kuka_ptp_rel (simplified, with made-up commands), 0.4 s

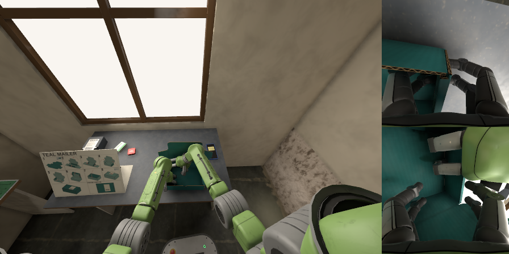R joints -14 -7 56 36 55 -85 -51, 528 34 74, 12 52 -85, 9 84 53, 81, tips 18 -51 147, 18 46 147, -18 50 147, -18 -51 147. L joints -16 -12 50 45 29 -101 -41, 462 99 5, 0 5 -100, -2 100 5, 7, tips 18 5 126, 18 -17 128, -18 -23 129, -18 -1 129. Torso joints 795. Base. Camera 112 -12 865, 70 -10 -71, -14 -99 0

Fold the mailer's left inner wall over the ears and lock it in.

R: PTP_REL {A1 0.03, A2 0.66, A3 -1.02, A4 -0.38, A5 -0.17, A6 0.80, A7 -0.72}
R: GRIP(85.6)
L: GRIP(0.0)
